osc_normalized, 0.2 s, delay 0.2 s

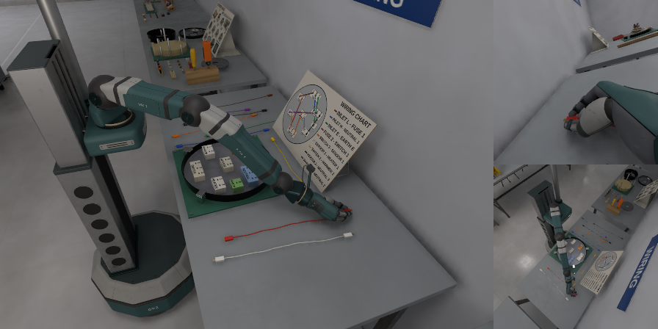R 752 -500 20, 89 3 -46, 3 -100 0, 1, tips 16 34 124, 17 56 126, 6 44 64. Base. Camera 250 -1022 766, 22 73 -65, 96 -29 0

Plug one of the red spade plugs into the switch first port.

[-0.147, -0.003, 0.286, -0.001, 0.044, -0.007, 1.00, -0.002, 0.017, -0.006, 0.003, -0.010, 0.000, 0.000, 0.001, 0.008, 0.000, 0.000, 0.000]
